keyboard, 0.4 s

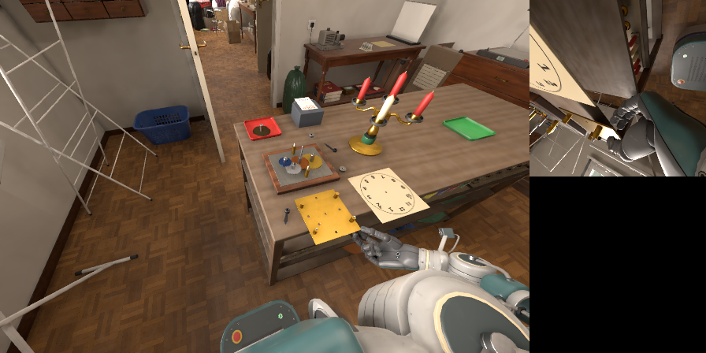R 283 505 209, -83 -23 50, -20 97 12, 18, tips 15 30 124, 24 63 125, 6 63 125, -10 40 66, -22 39 59. Base. Head -20 50. Camera 1357, 0 77 64, 100 0 0

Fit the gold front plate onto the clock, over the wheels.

> a22 w13
